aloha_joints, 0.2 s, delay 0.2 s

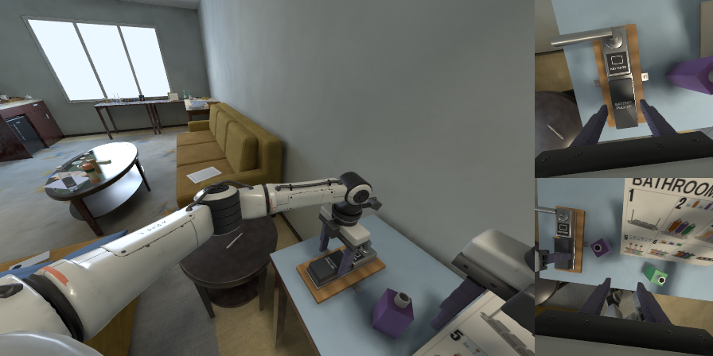R joints 107 48 -89 123 107 -95 116, 355 -173 249, 0 0 -100, -65 -76 0, 60. L joints 77 5 -79 60 74 -92 14, 542 12 87, 0 -1 -100, -64 -77 1, 74. Torso joints 386. Base. Camera 151 40 579, 77 38 -52, 44 -90 0
[1.338, 0.079, -1.382, 1.054, 1.294, -1.597, 0.249, 0.58, 1.864, 0.835, -1.554, 2.143, 1.867, -1.659, 2.028, 0.47, 0.386, 0.000, 0.000, 0.000]

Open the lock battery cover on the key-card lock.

[1.285, 0.069, -1.401, 1.019, 1.257, -1.540, 0.230, 0.58, 1.864, 0.835, -1.554, 2.143, 1.867, -1.658, 2.029, 0.47, 0.386, 0.000, 0.000, 0.000]
